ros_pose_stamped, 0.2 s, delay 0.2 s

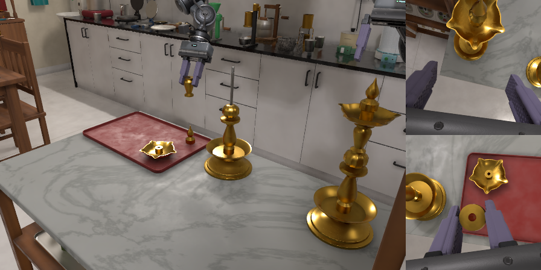R 453 -150 219, 53 16 -84, 29 -96 0, 33. L 414 370 368, 41 4 -91, 8 -100 -1, 94. Base. Camera 1177 525 524, -68 -58 -44, -65 76 1
right_pose: {position: {x: 0.4533, y: -0.1502, z: 0.2187}, orientation: {x: -0.948, y: -0.141, z: -0.283, w: 0.040}}
right_gripper: {position: 0.0328}
left_pose: {position: {x: 0.4143, y: 0.3697, z: 0.3677}, orientation: {x: -0.976, y: -0.040, z: -0.212, w: 0.012}}
left_gripper: {position: 0.0940}
base: {forward: 0.0000, left: 0.0000, turn_left: 0.000}

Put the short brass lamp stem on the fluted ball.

right_pose: {position: {x: 0.4666, y: -0.0782, z: 0.2897}, orientation: {x: -0.940, y: -0.188, z: -0.281, w: 0.056}}
right_gripper: {position: 0.0002}
left_pose: {position: {x: 0.4146, y: 0.3700, z: 0.3680}, orientation: {x: -0.976, y: -0.040, z: -0.212, w: 0.011}}
base: {forward: -0.0001, left: 0.0002, turn_left: 0.000}
